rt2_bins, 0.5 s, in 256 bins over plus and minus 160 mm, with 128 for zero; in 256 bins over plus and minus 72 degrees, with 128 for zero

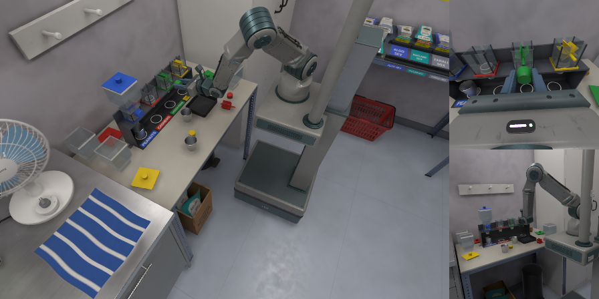R 558 219 176, 97 -4 -26, -4 -100 0, 33. Base. Camera -49 995 940, 26 -54 -80, -90 -43 0

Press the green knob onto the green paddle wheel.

0 142 127 131 128 128 128 198 128 128 128
